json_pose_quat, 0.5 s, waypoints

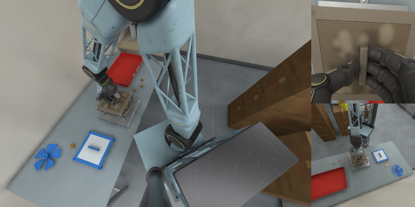R 487 274 172, 2 2 -100, 68 73 3, 8, tips 0 -16 175, 30 15 178, 0 16 178, -30 16 178. Camera 0 175 805, 44 -21 -87, -43 -90 0
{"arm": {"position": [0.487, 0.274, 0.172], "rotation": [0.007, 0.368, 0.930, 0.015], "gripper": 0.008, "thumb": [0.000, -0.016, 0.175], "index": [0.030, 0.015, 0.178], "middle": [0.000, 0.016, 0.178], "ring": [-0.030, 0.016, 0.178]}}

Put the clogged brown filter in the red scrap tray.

{"arm": {"position": [0.520, 0.261, 0.255], "rotation": [0.007, 0.368, 0.930, 0.014], "gripper": 0.000, "thumb": [0.000, 0.002, 0.166], "index": [0.030, 0.004, 0.173], "middle": [0.000, 0.004, 0.174], "ring": [-0.030, 0.004, 0.173]}}
